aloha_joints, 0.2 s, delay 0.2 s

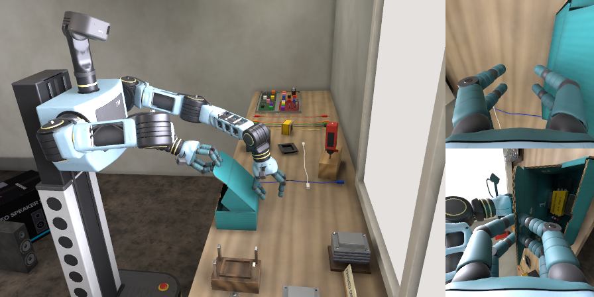R joints 99 3 -116 120 29 -100 -55, 453 29 197, 90 0 -43, -43 0 -90, 0, tips 18 -10 130, 19 3 130, -19 3 129, -19 -9 130. L joints 76 0 -79 41 64 -76 42, 639 31 91, 23 -1 -97, -97 0 -23, 43, tips 18 30 131, 19 -30 131, -19 -30 131, -19 30 131. Torso joints 651. Base. Camera 692 -1074 776, -17 89 -42, 98 16 -6
[1.321, 0.000, -1.382, 0.715, 1.117, -1.320, 0.728, 0.39, 0.018, 0.030, 0.131, 0.019, -0.030, 0.131, -0.019, -0.030, 0.131, -0.019, 0.030, 0.131, 1.720, 0.059, -2.018, 2.095, 0.509, -1.744, -0.965, 0.00, 0.018, -0.010, 0.130, 0.019, 0.003, 0.130, -0.019, 0.003, 0.129, -0.019, -0.009, 0.130, 0.651, 0.000, 0.000, 0.000]

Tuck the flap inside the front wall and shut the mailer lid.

[1.294, 0.015, -1.393, 0.756, 1.098, -1.316, 0.751, 0.39, 0.018, 0.030, 0.131, 0.019, -0.030, 0.131, -0.019, -0.031, 0.130, -0.019, 0.030, 0.131, 1.650, -0.119, -2.252, 1.983, 0.221, -1.964, -0.789, 0.00, 0.018, 0.016, 0.113, 0.019, -0.032, 0.100, -0.019, -0.028, 0.103, -0.019, 0.029, 0.100, 0.651, 0.000, 0.000, 0.000]
